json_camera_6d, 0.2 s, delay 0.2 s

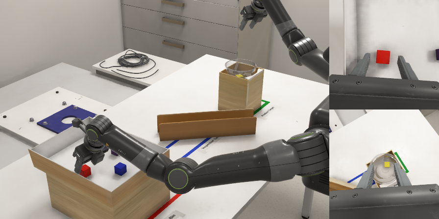R 366 -371 2104, -22 51 83, 90 -23 38, 43. L -263 188 1581, -32 62 72, 70 -36 62, 59. Camera 1111, -2 -88 -48
{"right": {"position": [0.366, -0.371, 2.104], "rotation": [-0.380, -0.832, 0.405, 0.898, -0.226, 0.378], "gripper": 0.043}, "left": {"position": [-0.263, 0.188, 1.581], "rotation": [-0.643, -0.696, 0.321, 0.698, -0.359, 0.619], "gripper": 0.059}}

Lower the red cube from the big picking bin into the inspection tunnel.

{"right": {"position": [0.366, -0.371, 2.103], "rotation": [-0.380, -0.832, 0.405, 0.898, -0.226, 0.377], "gripper": 0.043}, "left": {"position": [-0.265, 0.201, 1.591], "rotation": [-0.642, -0.695, 0.323, 0.699, -0.357, 0.620], "gripper": 0.059}}
